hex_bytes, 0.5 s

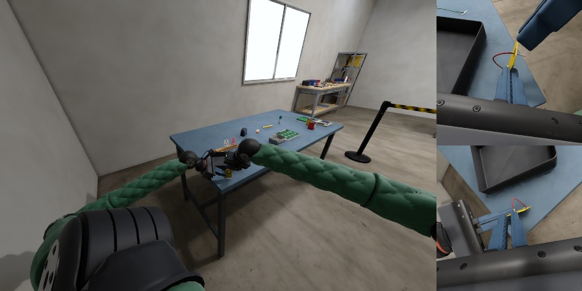R 57 445 589, -30 79 54, 94 33 3, 8. L 28 505 607, 80 56 20, 10 20 -98, 1. Camera 550, 0 48 88, 100 0 0

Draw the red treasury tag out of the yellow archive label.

92581395E96B6AF93FDF8800800800800800800FF3
